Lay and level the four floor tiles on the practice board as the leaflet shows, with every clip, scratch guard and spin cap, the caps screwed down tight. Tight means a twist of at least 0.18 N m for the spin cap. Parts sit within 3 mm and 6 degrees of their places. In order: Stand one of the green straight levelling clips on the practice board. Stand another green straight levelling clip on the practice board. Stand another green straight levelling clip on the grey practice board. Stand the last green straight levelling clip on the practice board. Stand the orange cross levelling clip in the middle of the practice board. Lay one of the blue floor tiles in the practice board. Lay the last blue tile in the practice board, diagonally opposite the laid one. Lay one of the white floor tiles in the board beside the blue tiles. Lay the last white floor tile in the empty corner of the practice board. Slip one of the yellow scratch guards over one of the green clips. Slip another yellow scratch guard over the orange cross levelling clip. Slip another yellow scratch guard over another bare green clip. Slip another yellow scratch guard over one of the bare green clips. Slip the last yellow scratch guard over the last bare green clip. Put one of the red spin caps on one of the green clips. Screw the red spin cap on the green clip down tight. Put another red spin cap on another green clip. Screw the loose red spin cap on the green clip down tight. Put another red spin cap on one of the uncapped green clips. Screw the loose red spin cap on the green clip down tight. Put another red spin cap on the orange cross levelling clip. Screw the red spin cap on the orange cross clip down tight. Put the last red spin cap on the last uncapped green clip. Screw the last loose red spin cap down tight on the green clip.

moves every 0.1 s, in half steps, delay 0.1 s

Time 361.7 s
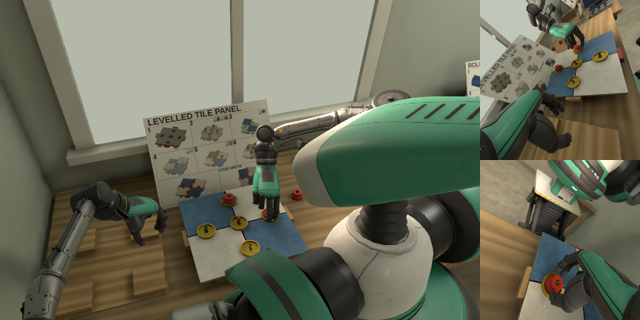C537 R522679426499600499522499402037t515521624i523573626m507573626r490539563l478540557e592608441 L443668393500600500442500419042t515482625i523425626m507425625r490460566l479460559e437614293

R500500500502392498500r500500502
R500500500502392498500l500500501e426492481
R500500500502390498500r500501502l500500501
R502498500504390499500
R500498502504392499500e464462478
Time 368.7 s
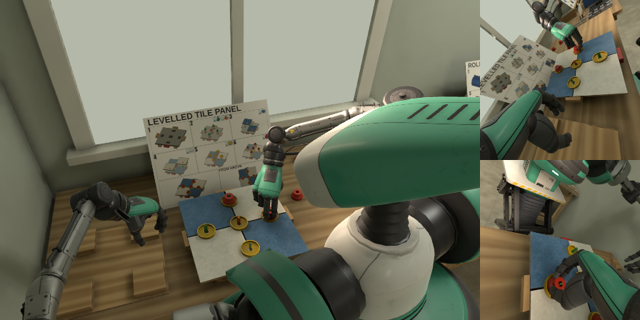C537 R523680426500600499473499404018t519529624i524558625m507566626r490543556l478541551e603605441 L443668393500600500442500419042t515482625i523425626m507425625r490460566l479460559e437614293

Rt501522493
R497502505504504501500
R497500504504516501500
R499500504502530500500
R499500506502542500500t501523492i498492497
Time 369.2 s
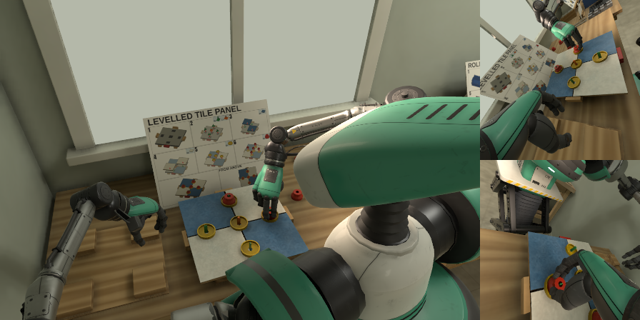C537 R523680426500600499463499407019t517528624i524557624m507566626r490543556l478541551e606604441 L443668393500600500442500419042t515482625i523425626m507425625r490460566l479460559e437614293

R497502505502546500500
R495502507502530500500
R494500509502512500500t499518494i499495498m498478490
hold
hold
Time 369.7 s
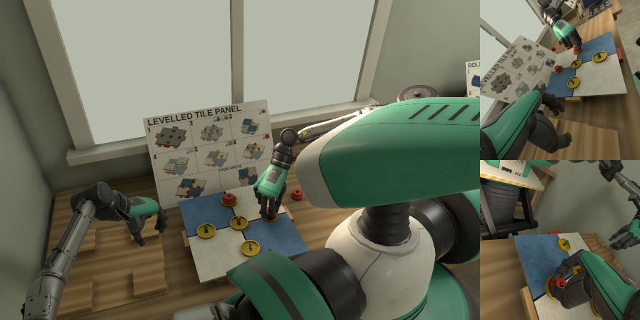C537 R524680425500600498444499417013t519532623i523555624m509565626r490543556l478541551e611603440 L443668393500600500442500419042t515482625i523425626m507425625r490460566l479460559e437614293

R500500502500500500500t497518494i499497499
hold
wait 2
R500500500500500500500
hold
Rt497519493i499499499m496480490
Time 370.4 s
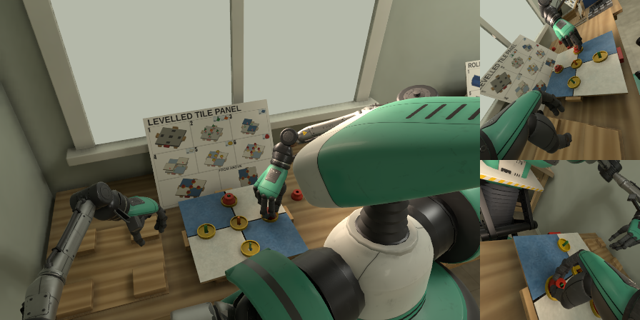C537 R524680425500600497444498417013t518531624i523554624m509564625r490543556l478541551e612603440 L443668393500600500442500419042t515482625i523425626m507425625r490460566l479460559e437614293

hold
hold
hold
hold
R494500509506492501500t498513496m500487494
R493502513506482501500t499503499m500497499
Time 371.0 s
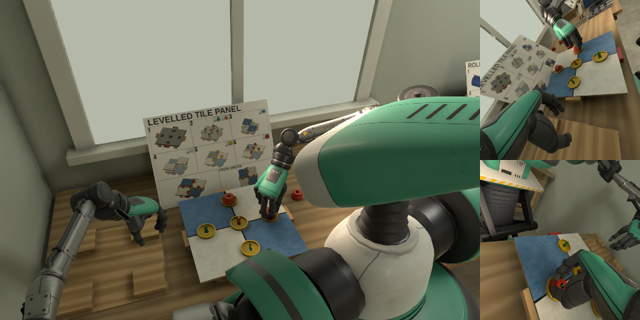C537 R524680425501600497445498417013t517531623i522553623m506564626r490543556l478541551e611603440 L443668393500600500442500419042t515482625i523425626m507425625r490460566l479460559e437614293

R493502513504472501500t500499500i500501500m500501500
R494498509502466500500t499498500i500501500
R495478507502468500500t498497500i500501499m499501499
R495456505502474500500t497497500i499501499m500501499
R495438503t497493500i500508500m500505499r500499502l500499502
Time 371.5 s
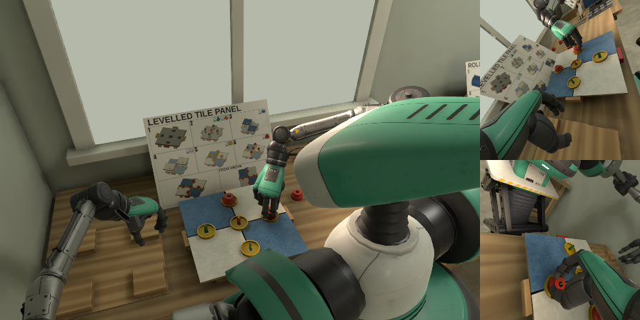C537 R523678426500600499467499406019t518528624i523558624m506567626r490543556l478541551e606603440 L443668393500600500442500419042t515482625i523425626m507425625r490460566l479460559e437614293

R500440498500494500500t498490501i500516502m500509500r500499504l500499504
R502460498i501515502m500507500l500499503
Rr501497504l501499505
Rr500498504
Ri500502500l501499504
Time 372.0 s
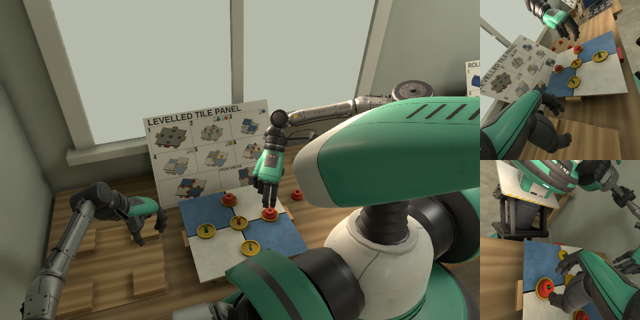C537 R523668426500600500471500404041t516519624i523574625m506575625r490540562l478540557e606600440 L443668393500600500442500419042t515482625i523425626m507425625r490460566l479460559e437614293

R502498500t499500500r500500502l500500502 L504500503
R511488515r500500502 L522502513500496500500
R524476533 L544504525500492500500
R538464554r500501501 L567506542500488500500
R548456569r500501501 L583508553500484500500
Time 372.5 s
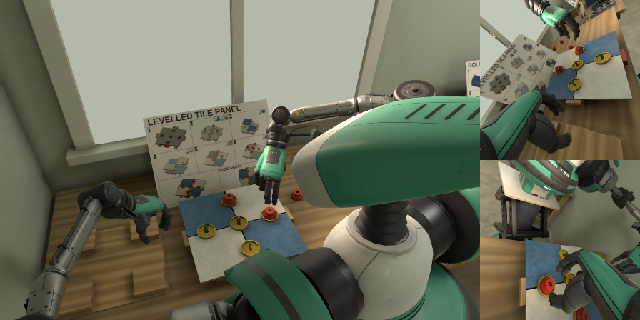C537 R526664431500600500471500404042t515518624i523575625m506575625r490539565l478539559e610600439 L449669397500600500445500416042t515482625i523425626m507425625r490460566l479460559e436614297

R553452574e528488491 L591508557502482500500e497484556
R553452574 L593508557502482500500
R551452573 L591504557502484500500
R550452575 L591504557502484498500
R552450576 L592502559502482498500e512476584
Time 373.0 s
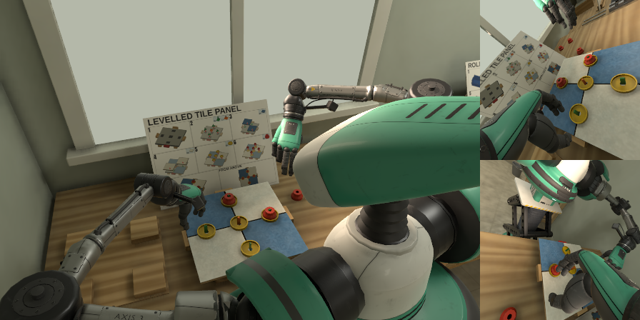C537 R539652450499600499471499404042t515518624i523575625m506575625r490540566l478539559e616598438 L472671412500600499458499409042t515482625i523425626m507425625r490460566l479460559e436610314

R552450576 L592502559502482500500e517474587
R552452576 L592500559502482500500e526476593
R551450573 L590498559502482500500
R551452573 L591498557502484500500
R549454571 L591500557500484498500
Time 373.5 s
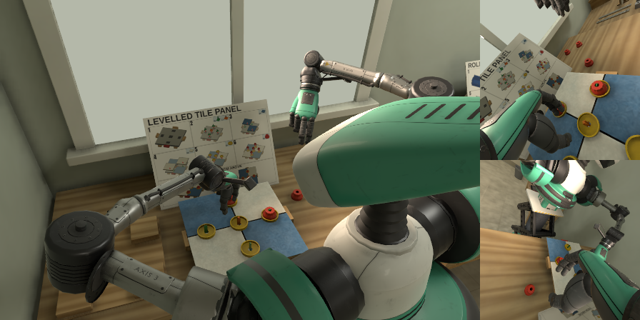C537 R553639470499600499471499404042t515518624i523575625m506575625r490540566l478539559e613596438 L496672428500600500473500404042t515482625i523425626m507425625r490460566l479460559e443605339

R538464556 L583502553500484498500e551492584
R527476540e458472498 L576502550502484500500
R517482526e461462490 L576502548502484500500
R510486512504500499500e481472492 L584506551502484500500
R502494502 L589512554502484500500
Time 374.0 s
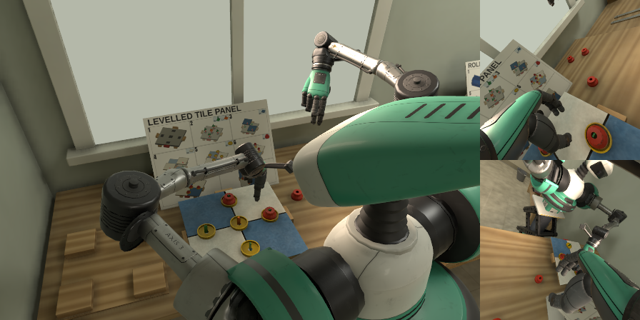C537 R561632482500600499471499404042t515518624i523575625m506575625r490540566l478539559e605591437 L518672441500600500487500401042t515482625i523425626m507425625r490460566l479460559e458604360

L591518557502484500500
L589524556500484500500
L587528556502484500500e591550557
L576530548502484500500e583568545
L562524539502486500500e569572530
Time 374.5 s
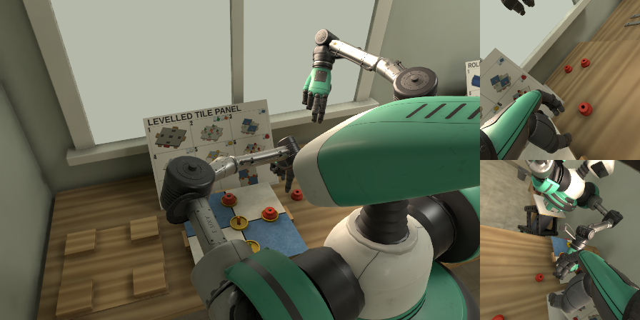C537 R561631483500600500471500404042t515518624i523575625m506575625r490540566l478539559e605590437 L541678456500600500502500400042t515482625i523425626m507425625r490460566l479460559e481615376

L538516526e546554515
L516508511502496500500
hold
hold
hold
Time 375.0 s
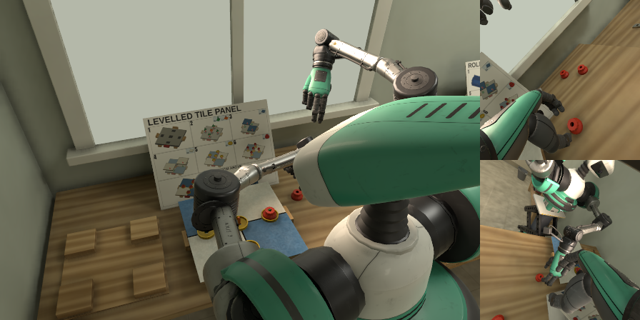C537 R561631482500600500471500404042t515518624i523575625m506575625r490540566l478539559e605590437 L548681461499600500507500400042t515482625i523425626m507425625r490460566l479460559e488622378

hold
hold
L498500500
hold
L498500500
hold
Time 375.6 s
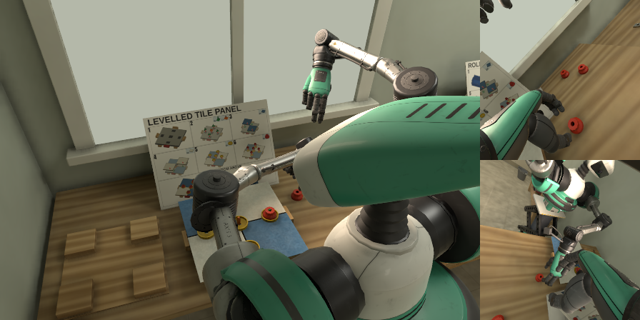C537 R561631482500600500471500404042t515518624i523575625m506575625r490540566l478539559e605590437 L547681461499600500507500400042t515482625i523425626m507425625r490460566l479460559e487622378

hold
L502516502e504520501
L503534507498500498500e508542500
R500500500 L505544507e511554496
L503540507e511548494
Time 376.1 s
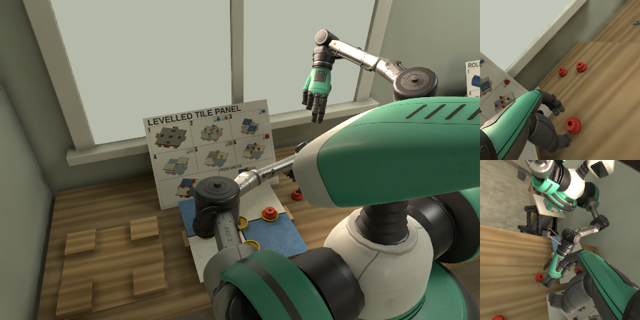C537 R561631482500600500471500404042t515518624i523575625m506575625r490540566l478539559e605591437 L548687462501600499507499400042t515482625i523425626m507425625r490460566l479460559e489629378

L502538502e509544494
L500534500e505540493
L500522498e503528495
hold
hold
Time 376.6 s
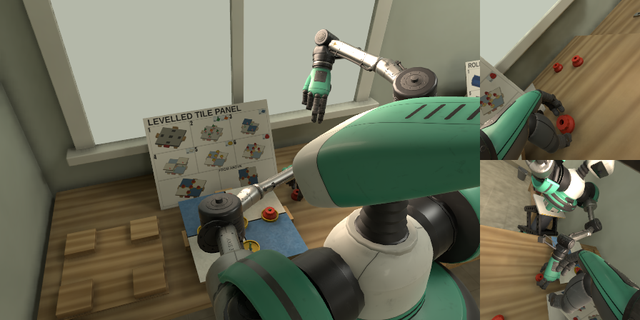C537 R561631482500600500471500404042t515518624i523575625m506575625r490540566l478539559e605591437 L548694462500600500507500400042t515482625i523425626m507425625r490460566l479460559e490637376

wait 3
Lt500494500i500506500m500505500
hold
Lt500494500i500506500m500505500
Lt500495500i500506500m500505500
Lt500495500i500506500m500505500
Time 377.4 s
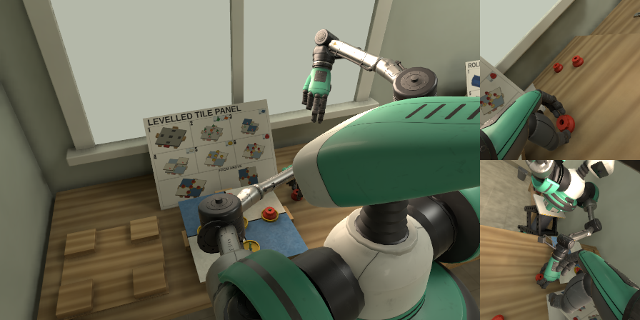C537 R561632482500600500471500404042t515518624i523575625m506575625r490540566l478539559e605591437 L548694462500600500507500400029t515475625i523432626m507431625r490460566l479460559e490637376

Lt500495500i500506500m500505500
Lt500500499i500501500m500505500
Lt500497499i500503499m500501500
Lt500492498i500505499m500502499r500500499
Lt501488498i499505499r500500497l500500497
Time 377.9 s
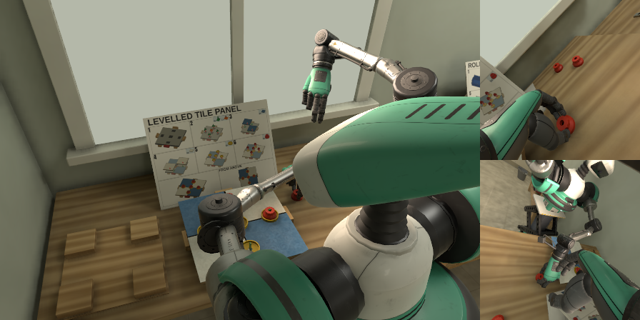C537 R561632482500600500471500404042t515518624i523575625m506575625r490540566l478539559e605591437 L548694462500600500507500400024t515474624i524436626m507435626r490460566l479460559e490637376

Lt501489498m500503499
Li499505498m499504498r500500497
Li499506498r500500497l501499498
Ll501499498
L500484500r500500497l501499498
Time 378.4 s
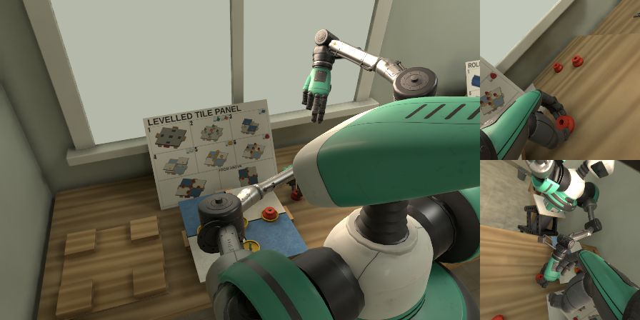C537 R561632482500600500471500404042t515518624i523575625m506575625r490540566l478539559e605591437 L548694462500600500507500400023t515473625i524436626m506434625r490460561l479460555e490637376

L500458500r500499497l500500498
L493432495500494500500t501490498l500500498
L479418484500482500500r500499498l500500498
L465424473500470500500t501489497i499506498m500505498r500499498l500499498e470464498
L455438469500464500500t501488497i499507498
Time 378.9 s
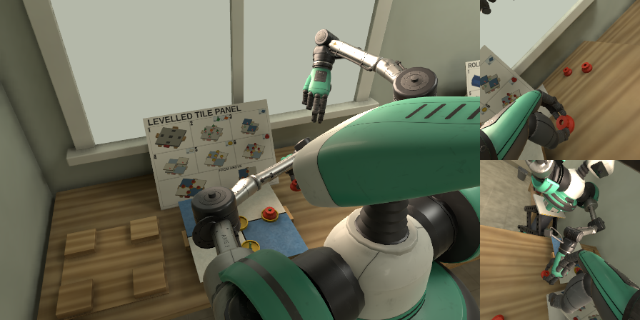C537 R561632482500600500471500404042t515518624i523575625m506575625r490540566l478539559e605591437 L544678459501600500519500402023t515473625i524436626m506435625r490459557l478459552e486630376

L452450466500462500500r500499499
L452458464500460500500r500499499e473466495
L452464464498460500500e475458495
L452472466498460502500e479468494
L452480466498458502500e481476492
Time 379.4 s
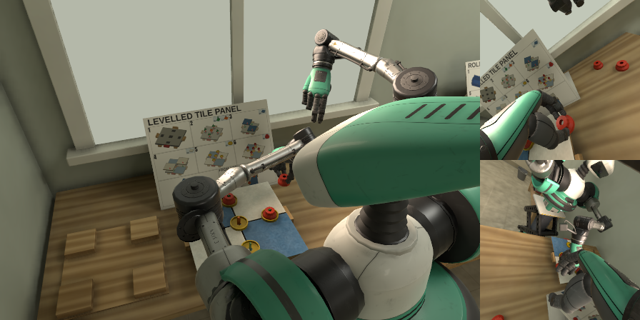C537 R561632482500600500471500404042t515518624i523575625m506575625r490540566l478539559e605591437 L532668450501600501552500414022t515473624i524436625m506435625r490458556l478458551e478622374

L452486464498458500500e481470492
L450492464498460500500e478478489
L452498466500460500500e482492490
L452500466500460502500e484500491
L452502464498460502500e484488491
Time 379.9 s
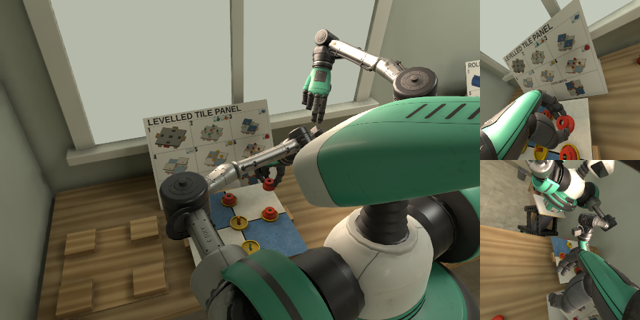C537 R561631482500600500471500404042t515518624i523575625m506575625r490540566l478539559e605590437 L519666441500600501579501439022t515473624i524436625m506435625r490458556l478458551e472619372

L452502464498460500500e484472491
L452500466498458500500e484458489
L450500466498458500500e484454487
L450500464498460500500e486458487
L452500464498460500500e489454485
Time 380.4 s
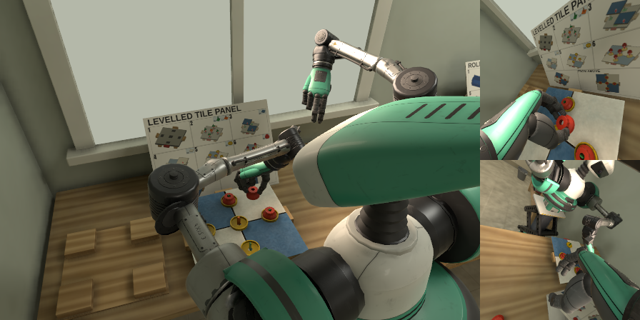C537 R561632482500600500471500404042t515518624i523575625m506575625r490540566l478539559e605591437 L507666432500600501596500471022t515473624i524436625m506435625r490458556l478458551e468609368

L452500466498460500500e493454486
L452500466500460500500e491458484
L452502466500460500500e489468484
L452504466498460500500e489472484
L452506466498460500500e487486485
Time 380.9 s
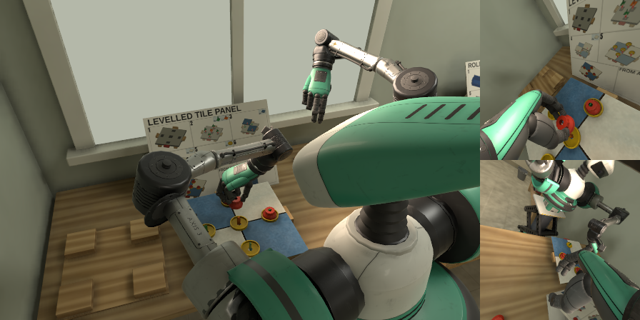C537 R561632482500600500471500404042t515518624i523575625m506575625r490540566l478539559e605591437 L494667423500600501600500507022t515473624i524436625m506435625r490458556l478458551e464599363

L452508466498460502500e483488482
Re500498498 L452514464498460500500e489480484
L452516464500460500500e495468483
L452516464500460500500e495470483
L457514469500464500500e495478485
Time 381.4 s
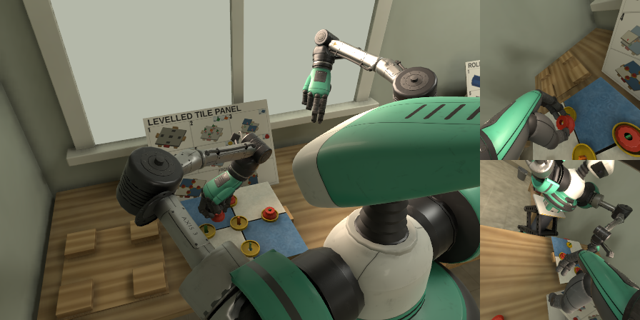C537 R561632482500600500471500404042t515518624i523575625m506575625r490540566l478539559e605590437 L481670413500600500590500543022t515473624i524436625m506435625r490458556l478458551e461593358

L464512475500470500500e490494488
L475508483498480500500e493502495
hold
L498500498
hold
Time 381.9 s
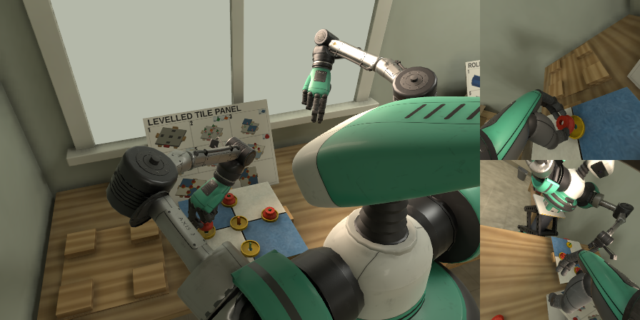C537 R561632482500600500471500404042t515518624i523575625m506575625r490540566l478539559e605590437 L476672410500600500583500556022t515473624i524436625m506435625r490458556l478458551e460592356

hold
hold
L497502504
L495506507502500500500
L495512505
L498516502
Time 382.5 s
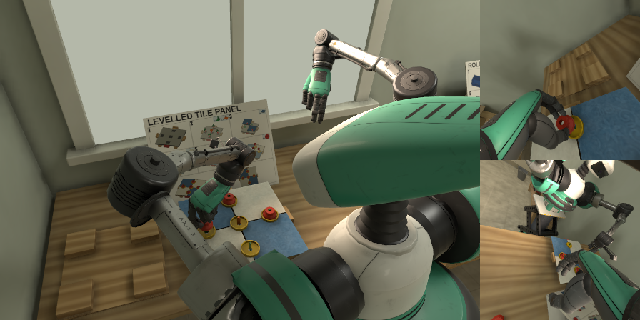C537 R561632482500600500471500404042t515518624i523575625m506575625r490540566l478539559e605590437 L475673411500600500583500556022t515473624i524436625m506435625r490458556l478458551e460593357

L500516500
L500516500
L500514500
L500510498
L500506498
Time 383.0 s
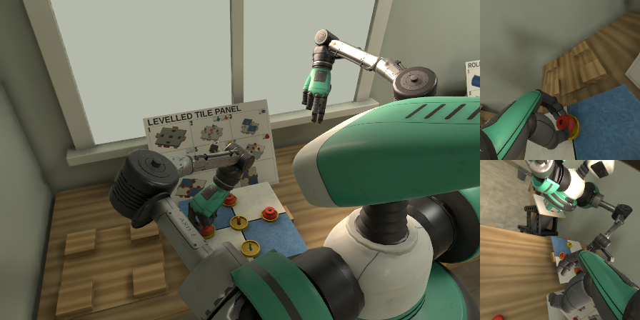C537 R561632482500600500471500404042t515518624i523575625m506575625r490540566l478539559e605590437 L475677411500600501583500556022t515473624i524436625m506435625r490458556l478458551e460595358

L500504498
Lt500487497m501505499r499499500
hold
hold
L500504500500546500500t500483495i498509497m500507498
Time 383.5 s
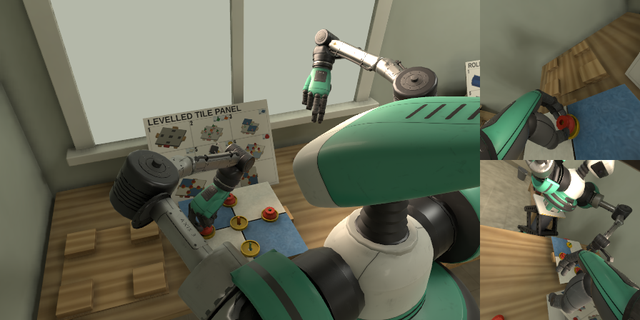C537 R561632482500600500471500404042t515518624i523575625m506575625r490540566l478539559e605590437 L475677411500600501583500556022t515473625i524436625m506435625r490457556l478458551e460595358

L500504500500592502500t500482495i498510497e480472465
L500504500500614502500
L500502500500616500500t501482495e462472435
L500502498500616500500
L500504498500616500500
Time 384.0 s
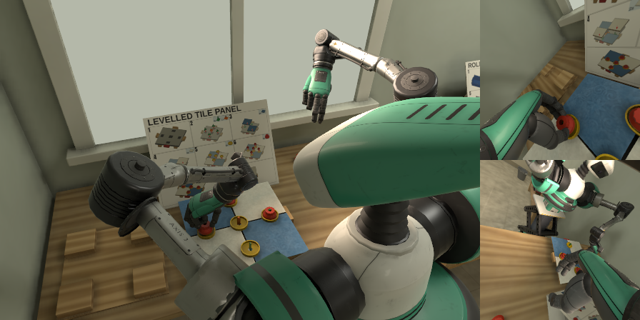C537 R561631482500600500471500404042t515518624i523575625m506575625r490540566l478539559e605590437 L475678411500600500597500477022t514472624i524436625m506435625r489457556l478458551e452589344

L502504498500616500500e431536395
L500502498500614500500e434554389
L498504498500610500500e449562398
L498504498500608502500
L498504498500594500500
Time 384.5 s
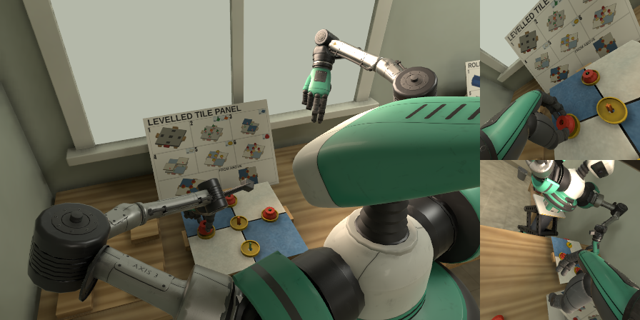C537 R561631482500600500471500404042t515518624i523575625m506575625r490540566l478539559e605590437 L476678411500600499532499405022t515472624i524436625m506435625r489457556l478458551e438599320

L498504498500578498500
L498506498500568498500
L498504498500566500500
L498504500500566500500
L498504500500566500500
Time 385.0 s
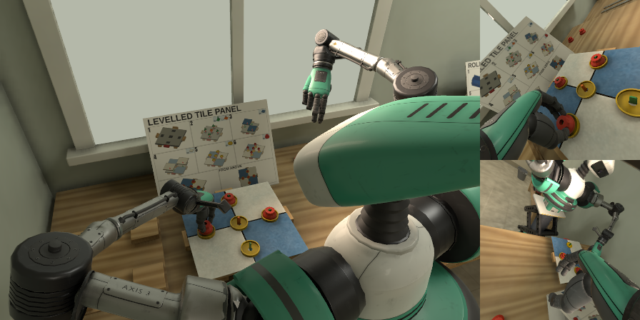C537 R561632482500600500471500404042t515518624i523575625m506575625r490540566l478539559e605590437 L476678411500600500465499406022t515472624i524436625m506435625r489457556l478458551e437601316

L498504500498570500500
L498506500498582500500
L498506498498596500500
L498506498498606500500e512534572
L498506500498612500500
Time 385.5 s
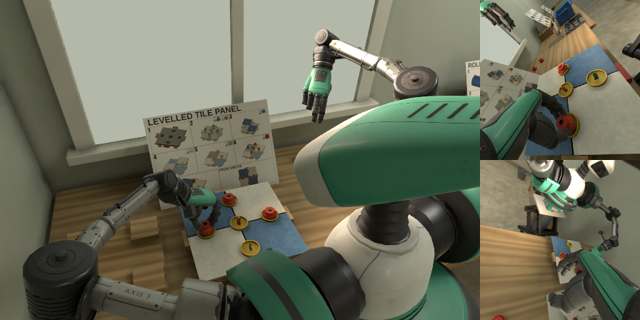C537 R561631482500600500471500404042t515518624i523575625m506575625r490540566l478539559e605590437 L476678411499600500411500454022t515472624i524436625m506434625r489457556l478458551e437612326

L498506500498616500500e533518598
L498506498498616502500
L500506498498616502500t502482494e550506598
L500506500497616504500
L500506500497616504500e556498578
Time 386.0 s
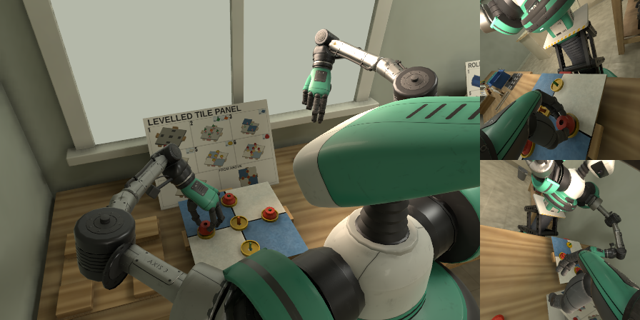C537 R561632482500600500471500404042t515518624i523575625m506575625r490540566l478539559e605590437 L476678411500600501415500553022t515472624i524436625m506435625r489457556l478458551e448614349

L498506498497614504500
L498504498497582504500
L500504500498538502500
hold
hold
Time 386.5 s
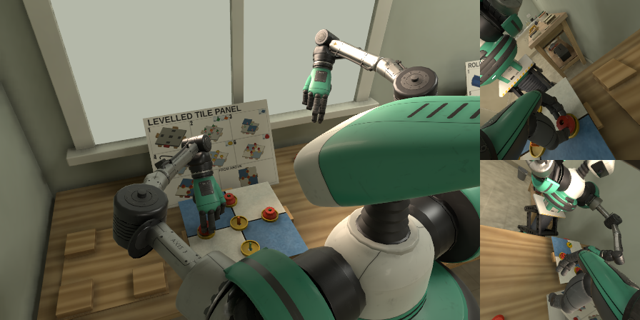C537 R561632482500600500471500404042t515518624i523575625m506575625r490540566l478539559e605590437 L476678411500600500467500594022t516473624i524436625m506435625r489457556l478458551e455614358

L500500500500500500500
hold
hold
hold
hold
L500502498500496502500t500491498i499505499m500504499
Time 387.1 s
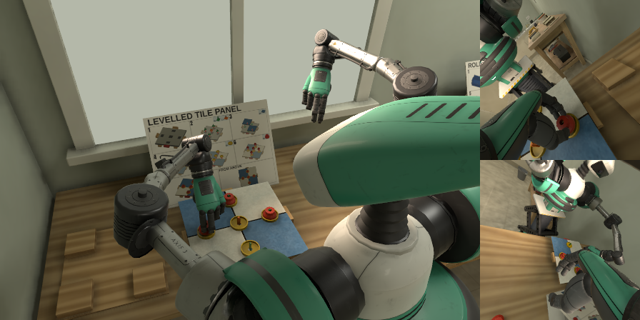C537 R561631482500600500471500404042t515518624i523575625m506575625r490540566l478539559e605590437 L476678411500600500467500594022t516473624i524436625m506435625r489457556l478458551e455614358

L500506498500490502500t500499500i500501500m500501500
L498506500500478500500t500501500i500499500m500499500
L498504500502462500500t500501500i500498500m500498500
L500504500502434500500t501501500i500497500m500497500e474504468
L500502500502406500500t501502500i500497500m500497500
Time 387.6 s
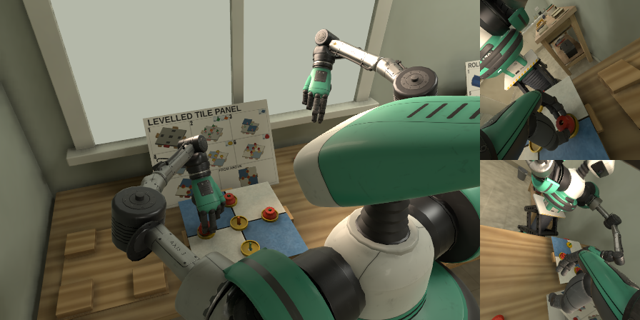C537 R561632482500600500471500404042t515518624i523575625m506575625r490540566l478539559e605590437 L476678411499600500448500585027t515476624i524434626m506433625r489457556l478458551e452615354

L500500500500392498500t501504500i500494500m500494501r500501502l500501501e452502433
L500498500502390498500t500503500r500502506l501502505
L498498500502390498500m500497500r500501505l500501504e452494413
L500496500502388498500l500501503
L500496500502388498500r500500502l500500502e465484401
